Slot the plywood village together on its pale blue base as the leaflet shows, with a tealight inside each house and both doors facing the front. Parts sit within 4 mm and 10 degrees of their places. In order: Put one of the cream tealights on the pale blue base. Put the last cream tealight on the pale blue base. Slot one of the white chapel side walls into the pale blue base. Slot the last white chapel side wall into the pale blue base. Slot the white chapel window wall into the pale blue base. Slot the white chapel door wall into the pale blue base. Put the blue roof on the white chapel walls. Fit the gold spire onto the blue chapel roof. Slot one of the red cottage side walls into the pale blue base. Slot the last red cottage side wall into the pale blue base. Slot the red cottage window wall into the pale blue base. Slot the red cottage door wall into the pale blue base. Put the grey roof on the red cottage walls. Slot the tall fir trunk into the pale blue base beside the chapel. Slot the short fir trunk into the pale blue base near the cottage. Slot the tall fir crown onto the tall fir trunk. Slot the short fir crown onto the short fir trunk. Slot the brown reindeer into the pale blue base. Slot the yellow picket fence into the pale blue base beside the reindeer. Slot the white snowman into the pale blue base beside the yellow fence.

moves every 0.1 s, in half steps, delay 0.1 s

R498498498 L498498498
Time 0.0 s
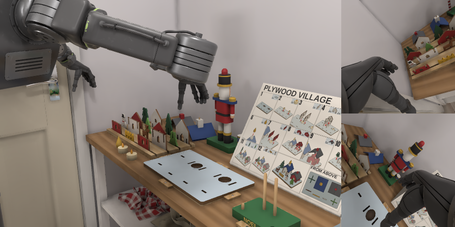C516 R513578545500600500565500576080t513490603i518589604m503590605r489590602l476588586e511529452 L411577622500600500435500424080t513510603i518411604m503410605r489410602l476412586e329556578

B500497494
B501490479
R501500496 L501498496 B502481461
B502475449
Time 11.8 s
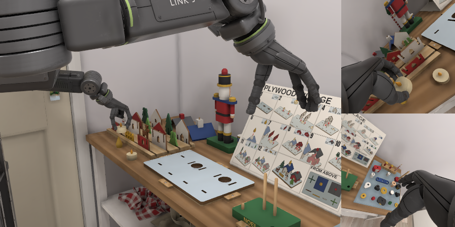C516 R545545404500600500598500521080t513490603i518589604m503590605r489590602l476588586e460508358 L451608586499600500416499446030t513484604i520441605m505440605r492464547l482464543e357550568

L429520446449480514500e464504439
L407516421431474514500e454502412
L400502402419474512500e450498396
L405484395416476505500e451492390
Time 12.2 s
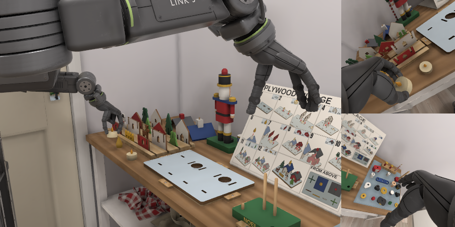C516 R545545404500600500598500521080t513490603i518589604m503590605r489590602l476588586e460508358 L439611575494595470423477440030t513484604i520441605m505440605r492464547l482464543e350550555

L422468401423480498500e460486397
L441462420439484495500e471486415
L464470449459490494500e481488444
L482482474e492494473
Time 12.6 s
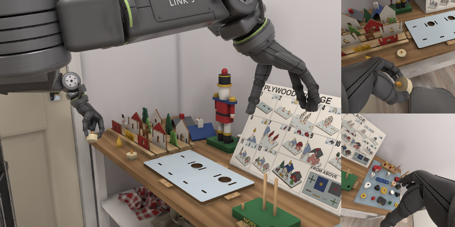C516 R545545404500600500598500521080t513490603i518589604m503590605r489590602l476588586e460508358 L428606559500578437429455445030t513484604i520441605m505440605r492464547l482464543e345549542

hold
hold
L498500500498500500500
hold
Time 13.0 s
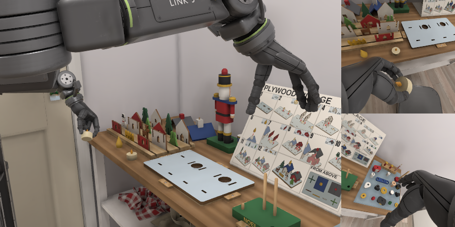C516 R545545404500600500598500521080t513490603i518589604m503590605r489590602l476588586e460508358 L426604556502571430429452448030t513484604i520441605m505440605r492464547l482464543e344548538

hold
L506500499
L531504489499504496500
L572506471499508492500e534542527
L617506448498512486500e562564545
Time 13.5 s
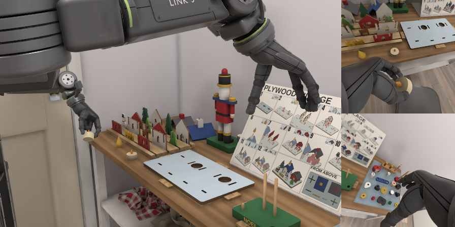C516 R545545404500600500598500521080t513490603i518589604m503590605r489590602l476588586e460508358 L430604554502571429428452450030t513484604i520441605m505440605r492464547l482464543e346551540

L657498426495518483500e589580565
L677486410495524479500e615586578
L681474402494528477500e635580587
L667466400492530475500e642564586
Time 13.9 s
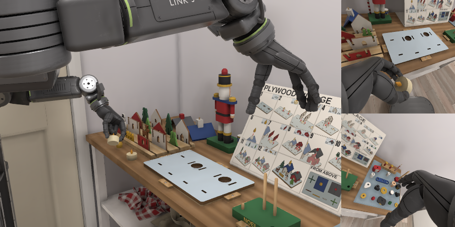C516 R545545404500600500598500521080t513490603i518589604m503590605r489590602l476588586e460508358 L458603540501569427417459461030t513484604i520441605m505440605r492464547l482464543e364565552

L643464405492528475500e636544581
L613466420491524479500e618526571
L580472441493518483500e590510557
L547482465494512489500e556502538
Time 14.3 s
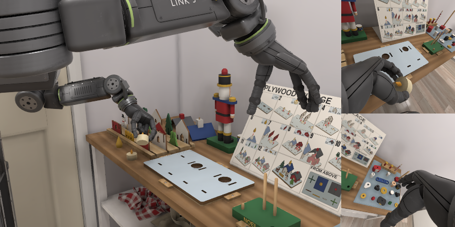C516 R545545404500600500598500521080t513490603i518589604m503590605r489590602l476588586e460508358 L478599527498566425409468474030t513484604i520441605m505440605r492464547l482464543e380570562

hold
Lt500485497i498507499m501508498
hold
hold
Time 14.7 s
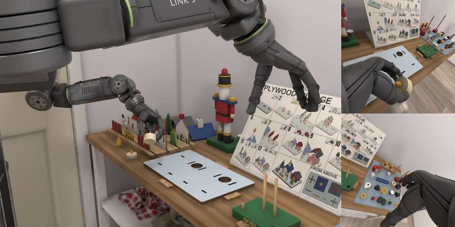C516 R545545404500600500598500521080t513490603i518589604m503590605r489590602l476588586e460508357 L482597524497565424407471478030t513484604i520441605m505440605r492464547l482464543e387570567

hold
hold
L505498495502500500500
L518498483504502499500e527506504
L533498465508502499500e552510508
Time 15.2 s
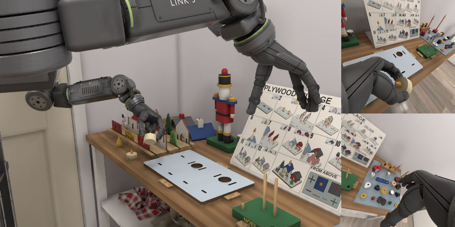C516 R545545404500600500598500521080t513490603i518589604m503590605r489590602l476588586e460508358 L482597524497565424407471478031t513484604i519441605m506440605r492464547l482464543e388570567

L551500448512504498500e577510513
L563500436518504497500e601508515
L574498430522502497500e624498520
L579500431524500496500e639486523
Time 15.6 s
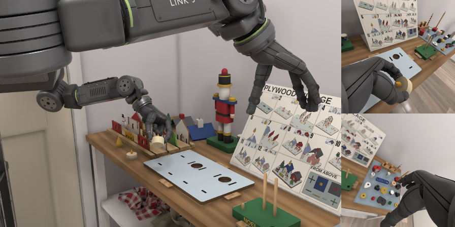C516 R545545404500600500598500521080t513490603i518589604m503590605r489590602l476588586e460508358 L491597515496570429406473478031t513484604i519441605m506440605r492464547l482464543e404572569

L582502441526498496500e648472526
L583506459526494498500e646456528
L582508481526490498500e640442529
L580508504526488498500e626430529
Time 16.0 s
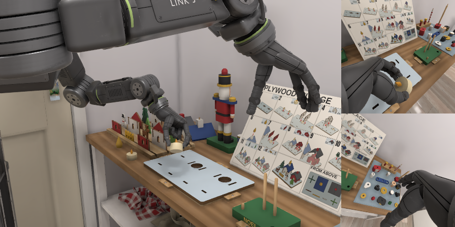C516 R545545404500600500598500521080t513490603i518589604m503590605r489590602l476588586e460508357 L505598506498580440406477473031t513484604i519441605m506440605r492464547l482464543e428566574

L572506523524486498500e607426528
L564502535520486499500e586430523
L552498537516486498500e566440518
L537496531510490498500e547454513
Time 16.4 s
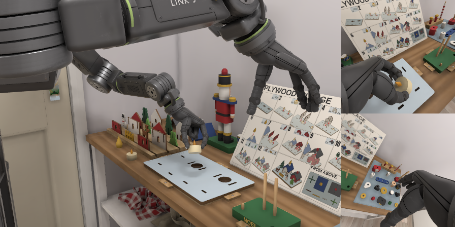C516 R545545404500600500598500521080t513490603i518589604m503590605r489590602l476588586e460508357 L517600509502587450408481465031t513484604i519441605m506440605r492464547l482464543e441558577

L521496521506494499500
hold
hold
Lt502485497m499508497
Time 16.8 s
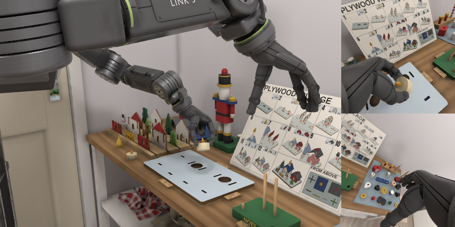C516 R545545404500600500598500521080t513490603i518589604m503590605r489590602l476588586e460508357 L522600513504589454410484460031t513484604i519441605m506440605r492464547l482464543e447552579

hold
hold
L508500501510498500500
L520506499519496503500
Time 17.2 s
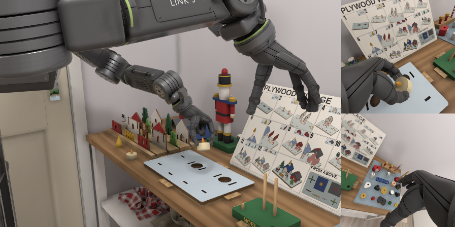C516 R545545404500600500598500521080t513490603i518589604m503590605r489590602l476588586e460508357 L522600513504589454410484460030t514484604i519441605m505440605r492464547l482464543e447552579

L534526499529494504500
L542548498535492505500
L544562497541492506500
L544568497543492506500
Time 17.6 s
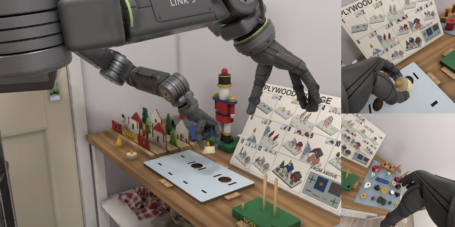C516 R545545404500600500598500521080t513490603i518589604m503590605r489590602l476588586e460508357 L528605513503595470412488454030t514484604i519441605m505440605r492464547l482464543e455553570

L542566496543492506500e551506409
L538564496541492504500e547504408
L534558497533492503500t500485497i500507498e537502413
L526554500524494500500
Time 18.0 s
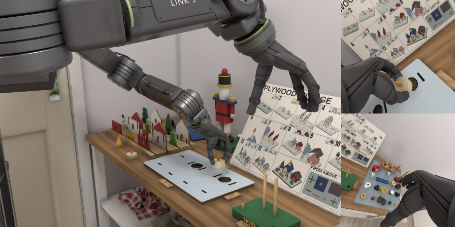C516 R545545404500600500598500521080t513490603i518589604m503590605r489590602l476588586e460508357 L535617513500600493414496448030t514484604i519441605m505440605r492464547l482464543e463554555

L516536502
hold
L500506502502500500500
hold
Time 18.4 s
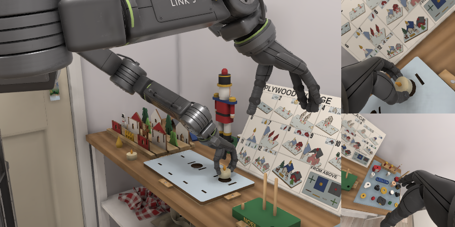C516 R545545404500600500598500521080t513490603i518589604m503590605r489590602l476588586e460508357 L538623513500600501415500447030t513484604i520441605m505440605r492464547l482464543e464555549

hold
hold
L498504498
L499510496
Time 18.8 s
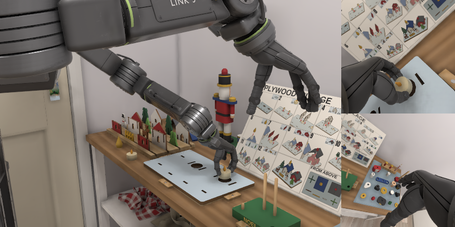C516 R545545404500600500598500521080t513490603i518589604m503590605r489590602l476588586e460508357 L538623513499600501415500447030t513484604i520441605m505440605r492464547l482464543e464555549

L498514498
L498516498500500498500
L498516500
L498514500
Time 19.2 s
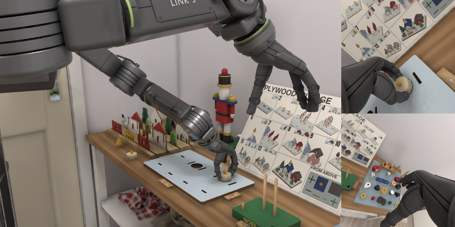C516 R545545404500600500598500521080t513490603i518589604m503590605r489590602l476588586e460508357 L538626513500600501415500447030t513484604i520441605m505440605r492464547l482464543e464556548

L498510502
hold
hold
hold
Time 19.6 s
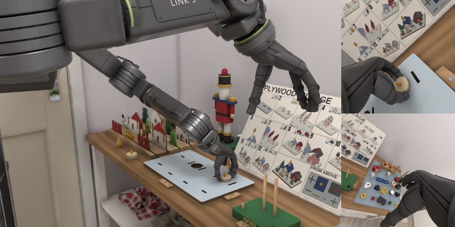C516 R545545404500600500598500521080t513490603i518589604m503590605r489590602l476588586e460508357 L538627513500600501415501447031t513485604i520441605m505440605r492464547l482464543e464556546

Lt500488498i499505499m500506498
Lt500496500i500502500m500502500
Lt500501500i500499500m500499500
Lt500501500i500499500m500499500
Lt500502500i500498500m500498500
Lt500502500i500497500m500498500
Lt500505500i500493500m500494500r500501501l500501501
Lt500506500i500491500m500492500l500500502
Lt500504500m500493500r500502505l500501503
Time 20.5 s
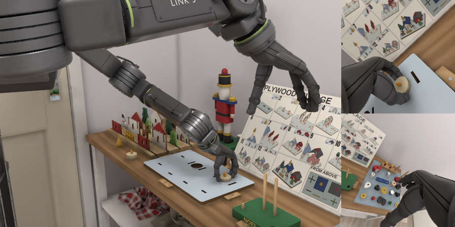C516 R545545404500600500598500521080t513490603i518589604m503590605r489590602l476588586e460508357 L538627513500600501415501447038t513488604i520437605m505437605r492464547l482465543e464556546

Lr500501504l501502505
hold
Lr500500502l500500502
L498494500r500500502l500500501
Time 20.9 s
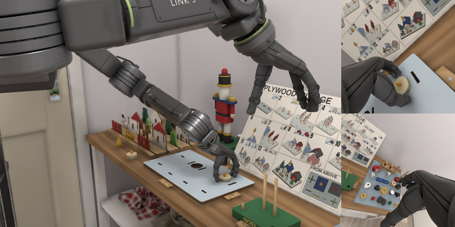C516 R545545404500600500598500521080t513490603i518589604m503590605r489590602l476588586e460508357 L538627513500600501415501447049t513492604i520430605m505430605r492466551l482467548e464556546

L498478500l500500501
L498460500r500500502l501501502
L498448502r500500502l500500501
L498448502l500500501
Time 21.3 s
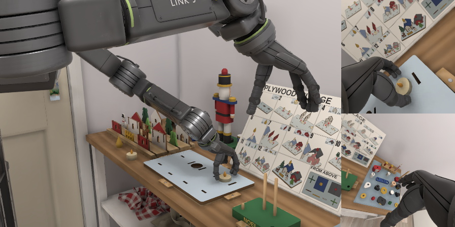C516 R545545404500600500598500521080t513490603i518589604m503590605r489590602l476588586e460508357 L538625513500600501415501447049t513492604i520430605m505430605r492466553l482467549e464556548

L498462502
L496480503r500500501
hold
hold
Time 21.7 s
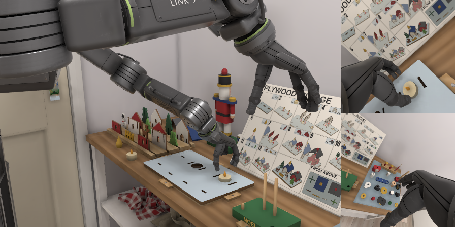C516 R545545404500600500598500521080t513490603i518589604m503590605r489590602l476588586e460508357 L538618513500600501415501447049t513492604i520430605m505430605r492466555l482467550e464554551

L498498500
hold
Le497506492
L498498500e481526483
Le465546471
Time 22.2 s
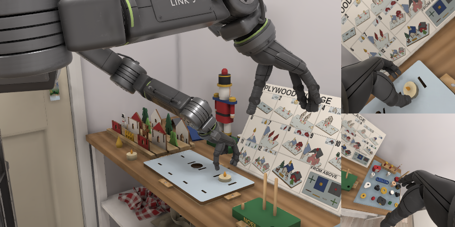C516 R545545404500600500598500521080t513490603i518589604m503590605r489590602l476588586e460508357 L538618512500600501415501447049t513492604i520430605m505430605r492466556l482467550e463555550

Le456556460
Le452556453
Le453552442
Le454548436
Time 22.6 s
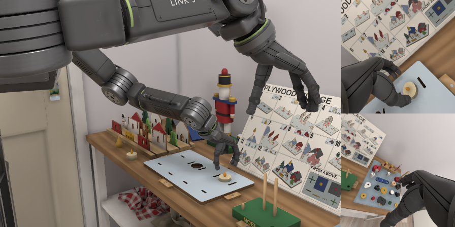C516 R545545404500600500598500521080t513490603i518589604m503590605r489590602l476588586e460508357 L538617512500600501415500447049t513492604i520430605m505430605r492466556l482467550e456564543

L495500505t500502500i500498500m500498500e456542434
L482494515502508500500t500503500i500497500m500496500e452536467
L466484527502518500500i500497500m500497500
L446484543500530500500
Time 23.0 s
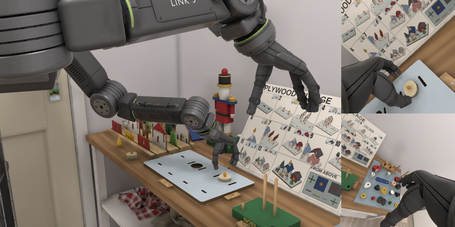C516 R545545404500600500598500521080t513490603i518589604m503590605r489590602l476588586e460508357 L537617513500600501414500449053t513494604i520428605m505427605r492466556l482467550e450570536

L429490553500540500500
L420496559500546500500
L416500561500548500500
L414500560498550500500
